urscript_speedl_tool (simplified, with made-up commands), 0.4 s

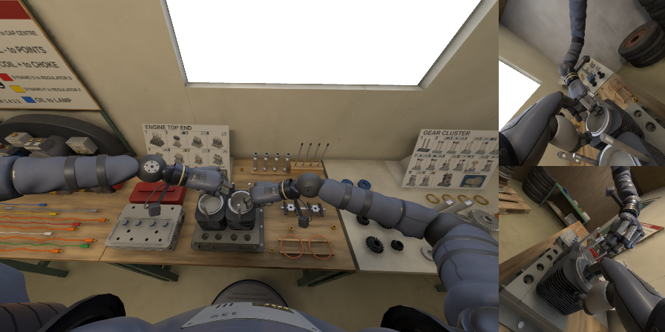R 18 559 290, -29 94 19, -96 -28 -4, 10, tips 17 36 123, 24 63 125, 10 60 125, -10 43 56, -22 42 51. L -88 476 286, 33 92 19, -94 32 8, 24, tips 15 -27 124, 24 -67 125, 6 -67 125, -10 -40 66, -22 -39 59. Base. Head 2 49. Camera 740, 0 76 65, 100 0 0

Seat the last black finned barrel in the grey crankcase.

right: speedl(in_tool([-0.005, 0.007, -0.026, 0.00, 0.00, 0.00]), a=5)
right: rq_move(255)
right: set_thumb([0.000, 0.000, 0.000])
right: set_index([0.000, 0.000, 0.000])
right: set_middle([0.000, 0.000, 0.000])
right: set_ring([0.000, 0.000, 0.000])
right: set_little([0.000, 0.000, 0.000])
left: speedl(in_tool([0.000, 0.000, 0.000, 0.00, 0.00, 0.00]), a=5)
left: rq_move(190)
left: set_thumb([0.000, 0.000, 0.000])
left: set_index([0.000, 0.000, 0.000])
left: set_middle([0.000, 0.000, 0.000])
left: set_ring([0.000, 0.000, 0.000])
left: set_little([0.000, 0.000, 0.000])
set_base([0.000, 0.000, 0.000])
set_head([0.00, 0.00])
